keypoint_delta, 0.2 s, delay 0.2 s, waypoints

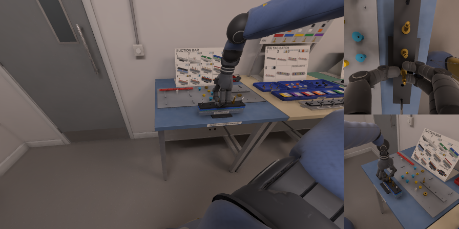R 261 370 559, 1 100 0, 9 0 -100, 4, tips 0 -15 158, 15 11 160, -15 13 160. Base. Camera 427, 0 63 78, 100 0 0

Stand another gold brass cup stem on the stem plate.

R500483499498500518502501485t500493500i500510500m500508500 B500500500
